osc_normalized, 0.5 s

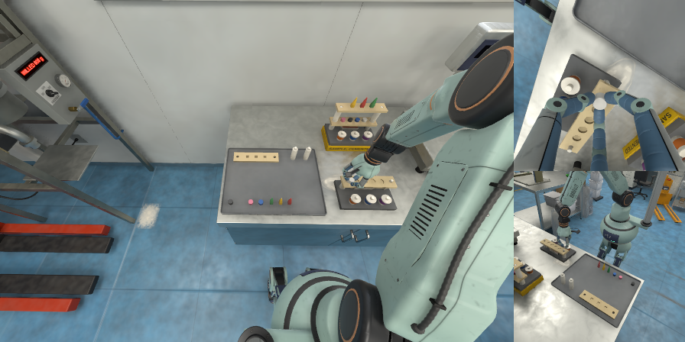R 412 -168 120, 0 1 -100, 100 2 0, 17, tips 0 -16 147, 15 9 147, -14 8 146. Base. Camera 40 212 782, 52 2 -86, 3 -100 0

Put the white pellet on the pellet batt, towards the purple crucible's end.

[0.101, -0.692, -0.044, 0.000, 0.000, 0.000, 0.97, 0.000, -0.012, 0.007, 0.019, 0.009, 0.011, -0.023, 0.012, 0.007, 0.000, 0.000, 0.000]
